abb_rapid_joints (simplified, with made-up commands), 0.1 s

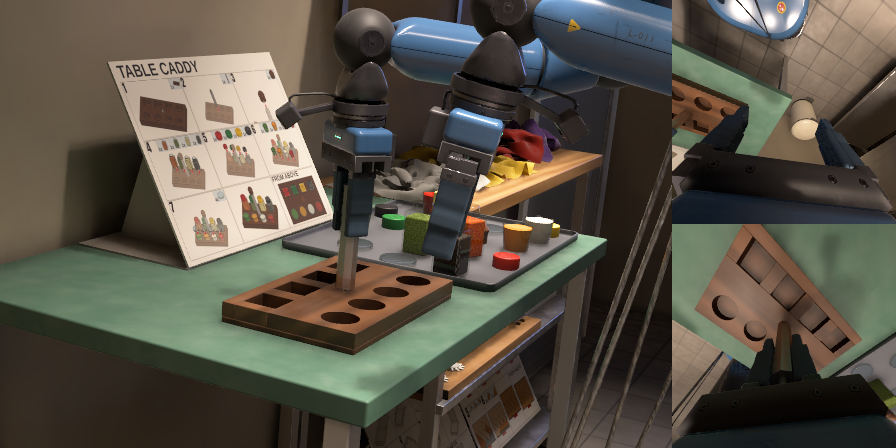R joints -32 10 85 0 -96 168, 436 2 111, -1 -1 -100, 69 -72 0, 25. L joints 6 -33 134 0 -91 0, 267 238 174, 17 2 -98, -12 99 0, 94. Torso joints 830. Base. Camera 46 1284 422, 30 -93 -23, -94 -32 8
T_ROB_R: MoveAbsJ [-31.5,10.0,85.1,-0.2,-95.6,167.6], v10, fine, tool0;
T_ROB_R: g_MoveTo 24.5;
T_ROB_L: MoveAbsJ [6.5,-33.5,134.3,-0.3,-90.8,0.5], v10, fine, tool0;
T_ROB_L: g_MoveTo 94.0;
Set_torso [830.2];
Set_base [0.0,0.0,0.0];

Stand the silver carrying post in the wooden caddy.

T_ROB_R: MoveAbsJ [-31.5,9.9,85.1,-0.1,-95.6,170.3], v10, fine, tool0;
T_ROB_R: g_MoveTo 39.5;
Set_base [0.1,0.1,0.0];
